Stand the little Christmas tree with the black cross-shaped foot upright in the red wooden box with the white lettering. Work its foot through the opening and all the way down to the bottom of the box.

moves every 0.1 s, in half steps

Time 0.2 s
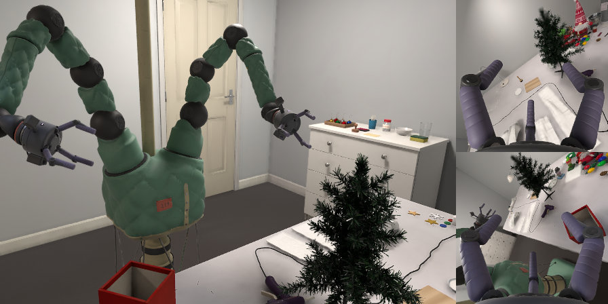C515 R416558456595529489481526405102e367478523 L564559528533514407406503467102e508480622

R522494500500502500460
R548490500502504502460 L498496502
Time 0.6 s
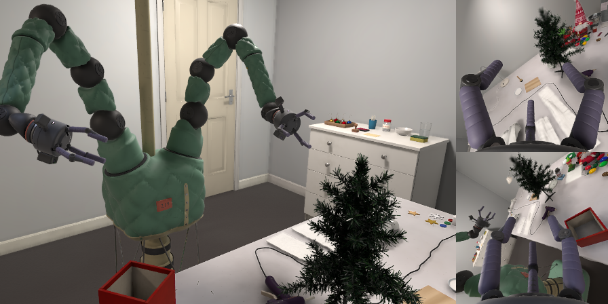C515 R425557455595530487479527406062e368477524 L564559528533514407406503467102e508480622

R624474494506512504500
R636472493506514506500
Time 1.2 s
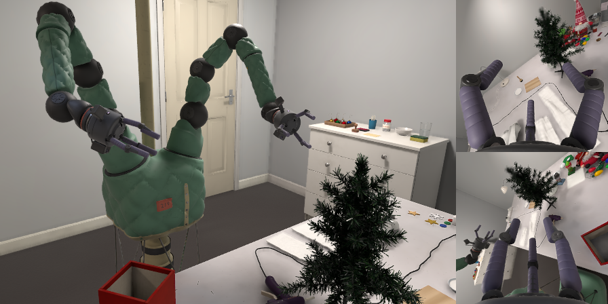C515 R458552452591536479466532411046e372475527 L564559528533514407406503467102e508480622

R644472493511520507500
R644472493511522507500
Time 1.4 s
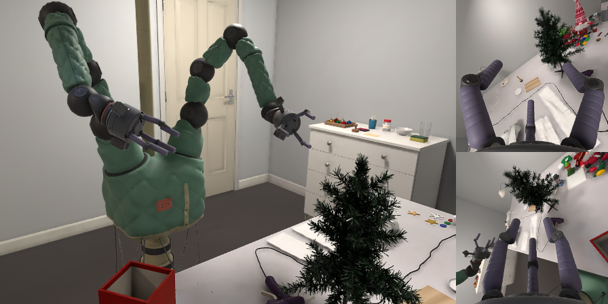C515 R470550451589538475461534414046e375475525 L564559528533514407406503467102e508480622

R644472493511522507500
R644472493511522507500
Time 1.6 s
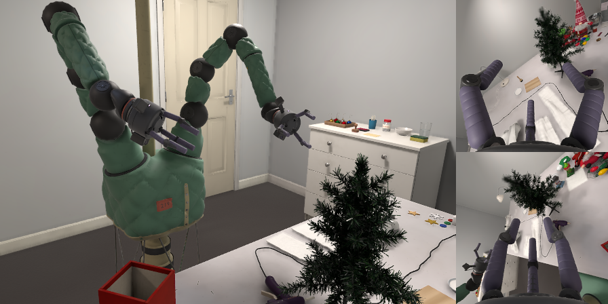C515 R481548450586541471455536418046e378475523 L564559528533514407406503467102e508480622

R644472493511522507500
R644472493511522507500
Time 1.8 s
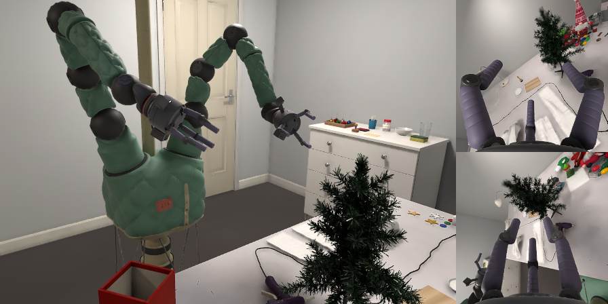C515 R493546450583544467450537422046e383475520 L564559528533514407406503467102e508480623

R644472493511522507500
R628474494511520507500
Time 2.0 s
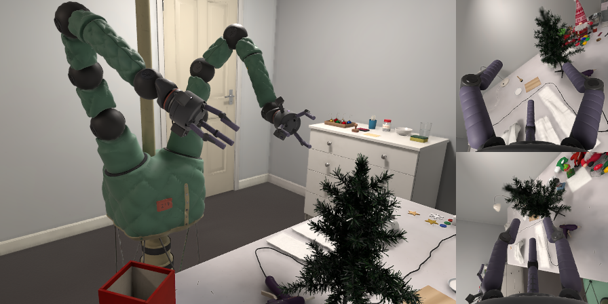C515 R505544449580547464444538426046e390476517 L564559528533514407406503467102e507480623

R600478494508516505500
R576482494504512504500
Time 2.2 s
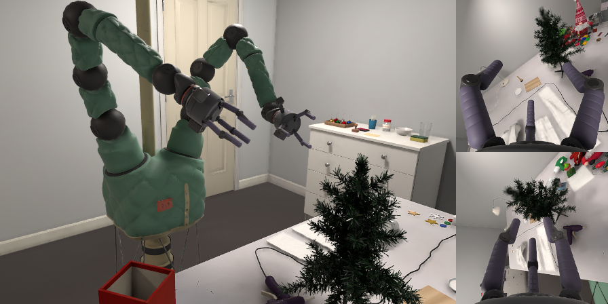C515 R513543448578550461440539430046e396476514 L564559528533514407406503467102e507480623

R560482493502508502500
R554484494502508502500
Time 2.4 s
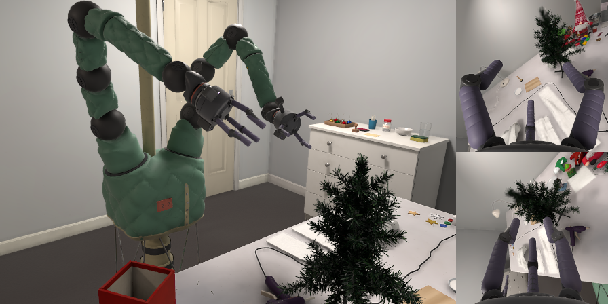C515 R518542448577550460439539431046e401476513 L564559528533514407406503467102e507480623

R561486491504508502500
R589486487506512504500
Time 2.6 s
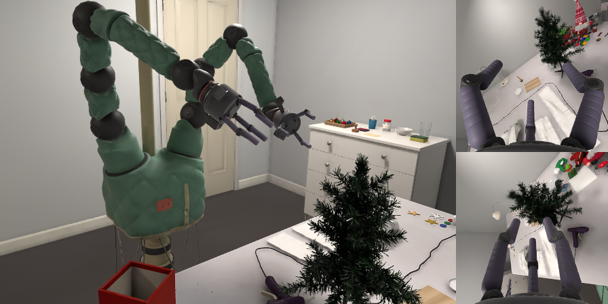C515 R523541447575551458437539433046e404476512 L564559528533514407406503467102e507480623

R615484481508514505500
R633486477511514507500
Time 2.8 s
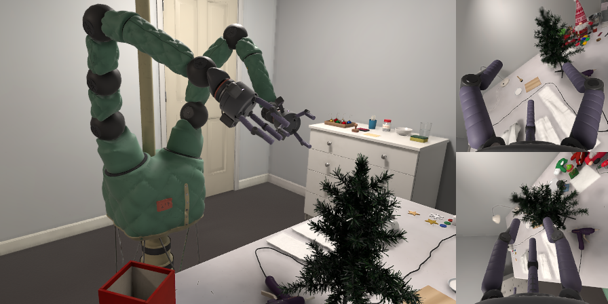C515 R532540445573553456433540437046e412478510 L564559528533514407406503467102e507480623

R638490471511514507500
R638494463508514505500
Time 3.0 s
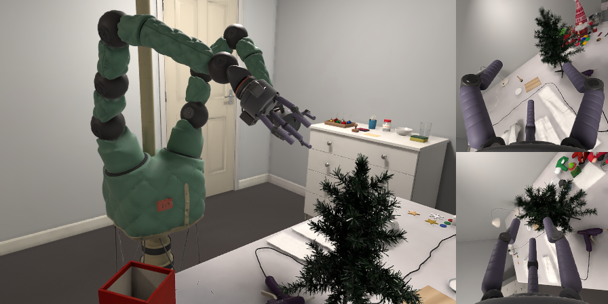C515 R544540443570556456430540441046e422482508 L564559528533514407406503467102e507480623

R631502458506514504500
R619506453504510502500
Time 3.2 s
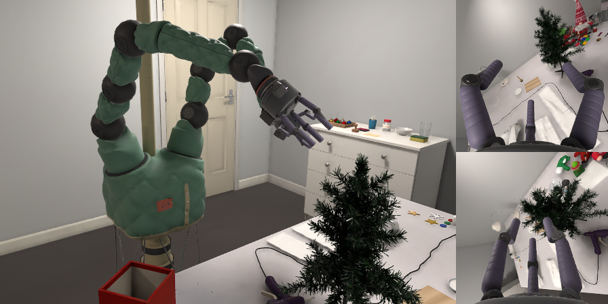C515 R555540439567558454427540444046e433488506 L564559528533514407406503467102e507480623

R597510454502508500500
R569508460
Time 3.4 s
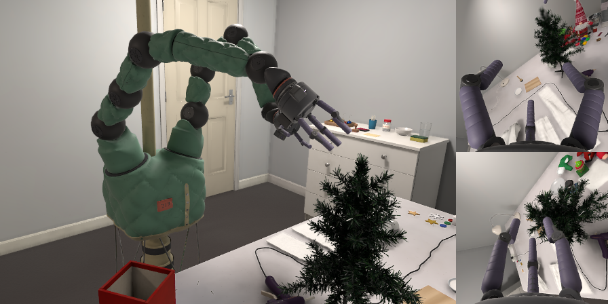C515 R563542436566559454426540446046e443495504 L564559528533514407406503467102e507480623

R544504472
R521500484
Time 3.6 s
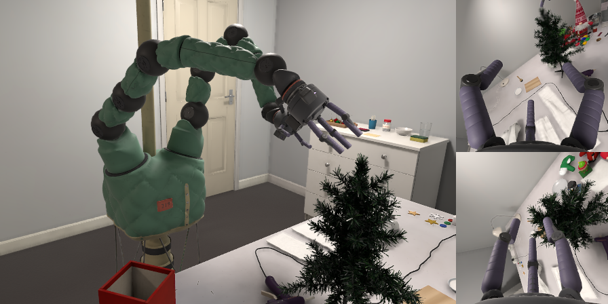C515 R567542433566559453426540446046e448501504 L564559528533514407406503467102e507480623

hold
R498498498500500500500
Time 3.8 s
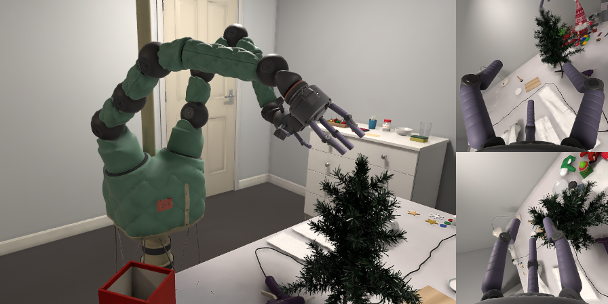C515 R567542433566559453426540446046e450502503 L564559528533514407406503467102e507480623

R496496498
hold
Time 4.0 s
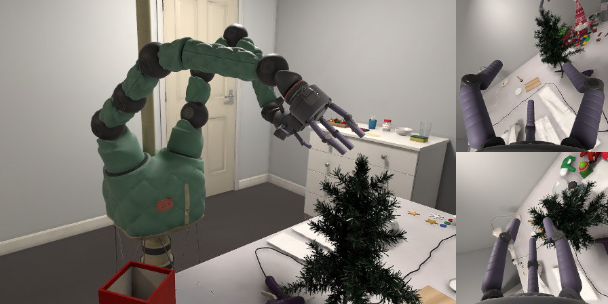C515 R567542433566559453426540446046e450502503 L564559528533514407406503467102e507480623

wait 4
R494494502
R492494503
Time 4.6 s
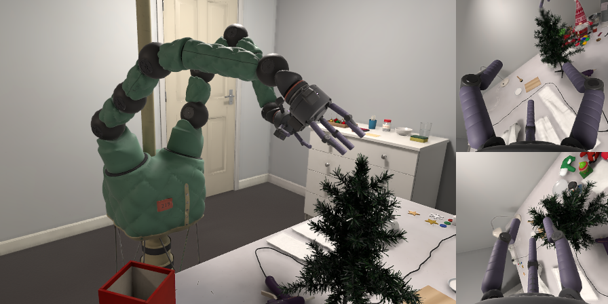C515 R567542433566559453426540446046e450502503 L564559528533514407406503467102e507480623

hold
hold
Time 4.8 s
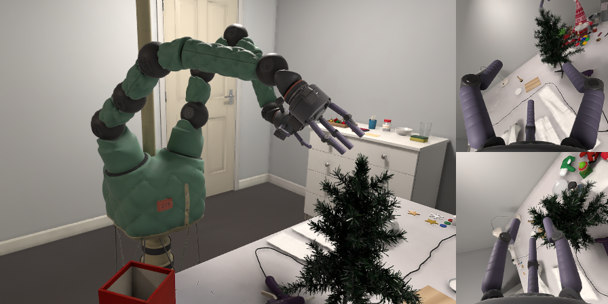C515 R567542433566559453426540446046e450502503 L564559528533514407406503467102e507480623

hold
R504504496
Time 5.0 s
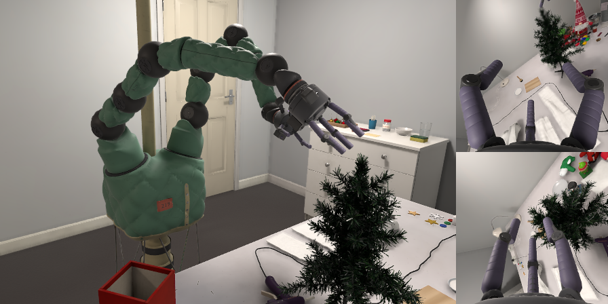C515 R567542433566559453426540446046e449502503 L564559528533514407406503467102e507480623

R511516491
R525532482
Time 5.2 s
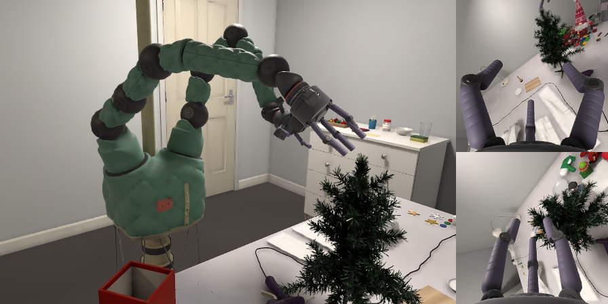C515 R568543432566559453426540446046e451503503 L564559528533514407406503467102e507480623

R532542477
R534542475
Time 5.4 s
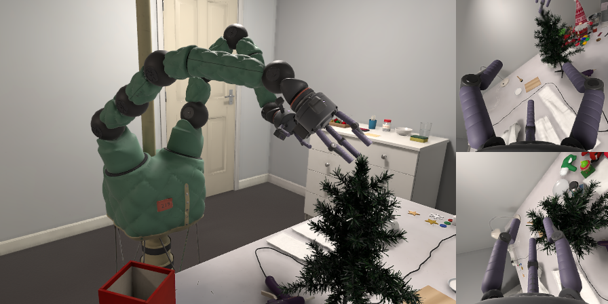C515 R571547430566559453426540446046e454508502 L564559528533514407406503467102e507480623

R528534478500500498460
R517522485500500498460
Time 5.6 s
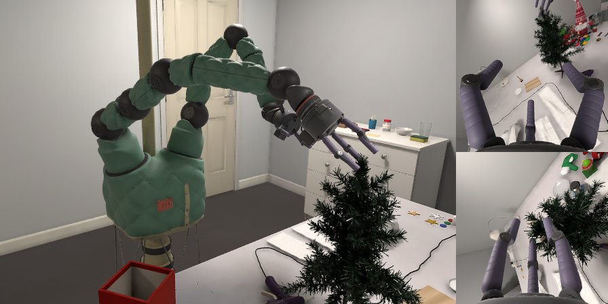C515 R574550428566559453426540447046e457513501 L564559528533514407406503467102e507480623

R507510491500500498460
hold
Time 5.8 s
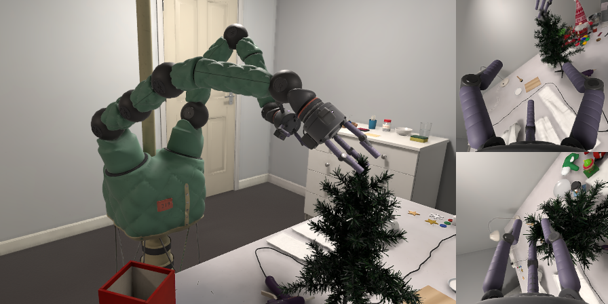C515 R575551427566559453426541446031e459515501 L564559528533514407406503467102e507480623

R498500500500500500461
hold
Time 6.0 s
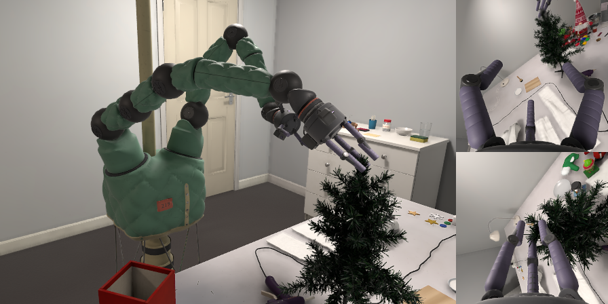C515 R575551427566559453426540446027e459516501 L564559528533514407406503467102e507480623

hold
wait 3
R494486502
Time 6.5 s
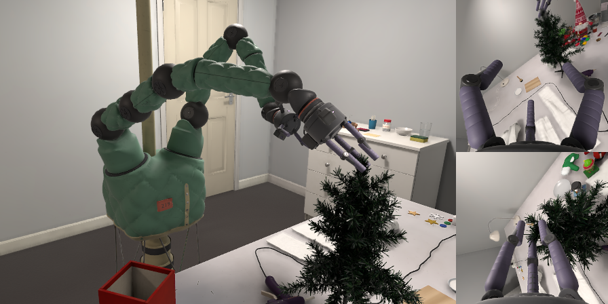C515 R575551427566559453426540446027e459516501 L564559528533514407406503467102e507480623

R490470501
R482440501
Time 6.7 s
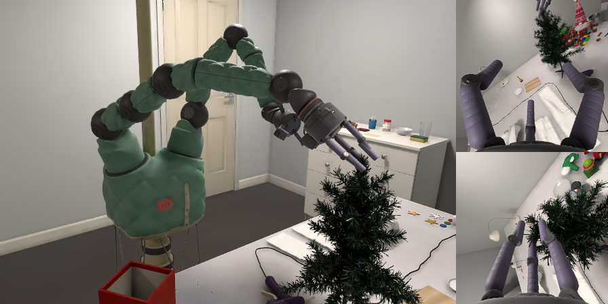C515 R575551427566559453426540447027e459516501 L564559528533514407406503467102e507480623

R474406502498502498500
R462384503498508498500
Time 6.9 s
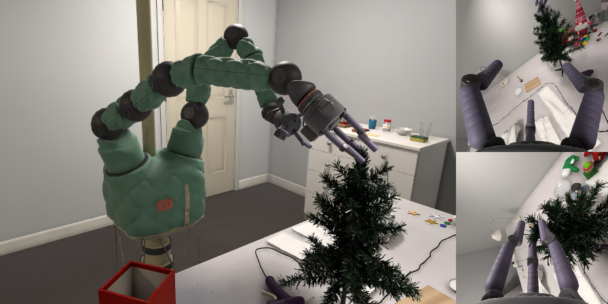C515 R574545427566559453426540447027e458514502 L564559528533514407406503467102e507480623

R450374504500514500500
R436370503500520500500
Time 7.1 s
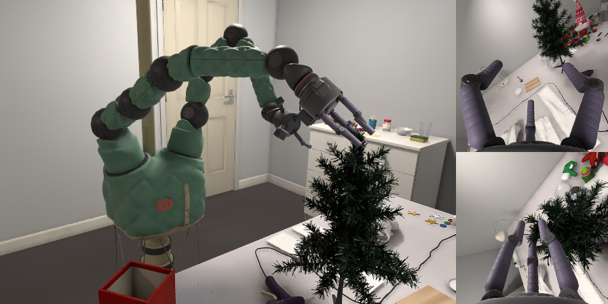C515 R570535427564559451424540449027e457510503 L564559528533514407406503467102e507480623

R422376504500524500500
R404390504500528498500
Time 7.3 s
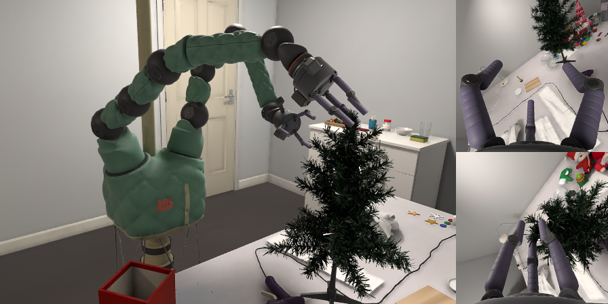C515 R565525428561559447421540454027e454505505 L564559528533514407406503467102e507480623

R386404505500532498500
R372424506500534498500
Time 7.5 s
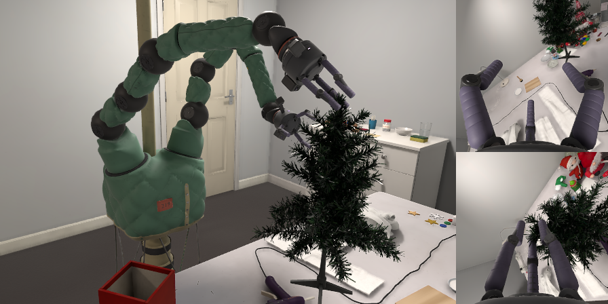C515 R557517428557559442418540460027e448497507 L564559528533514407406503467102e507480623

R362442507500536500500
R356462507500538500500
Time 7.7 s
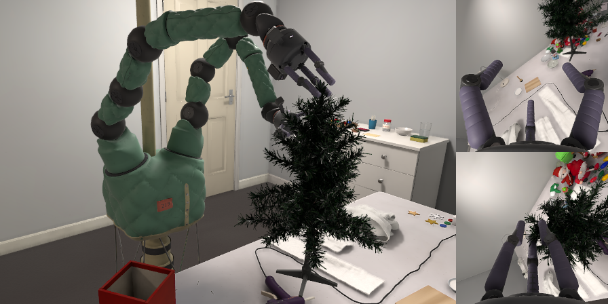C515 R547512428551558437414541468027e439490509 L564559528533514407406503467102e507480623

R354476506500538502500
R352488508500540502500
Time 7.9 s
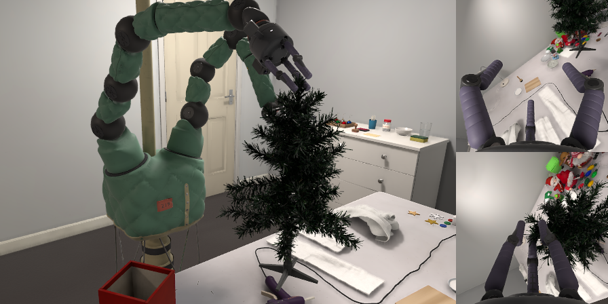C515 R535510429544558432411541478027e431484511 L564559528533514407406503467102e507480623

R350494508502540502500
R348498508502540500500
